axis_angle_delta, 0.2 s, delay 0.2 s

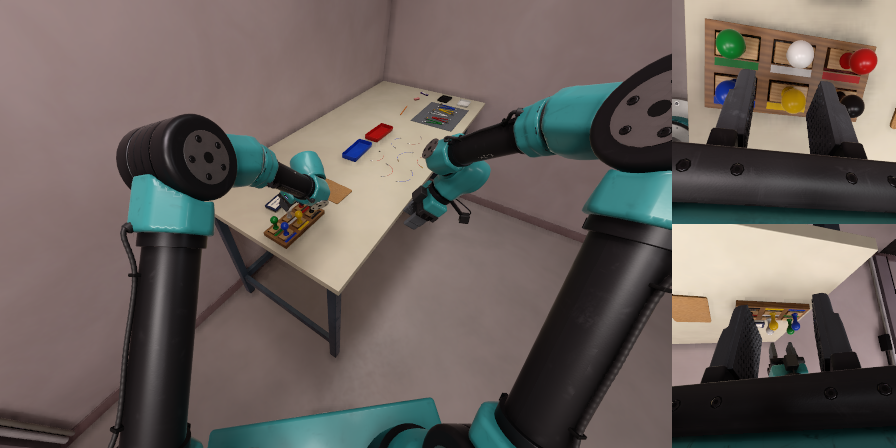R 554 -288 181, 14 47 -87, -96 27 0, 43. L 723 62 131, 35 36 -86, 72 -69 1, 43. Camera 50 -10 703, 69 -8 -72, -12 -99 0

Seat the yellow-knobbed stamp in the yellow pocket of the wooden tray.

right position: 0.0 0.0 0.0
left position: -5.1 7.3 2.3; rotation: 0.35 0.68 0.64 0.1
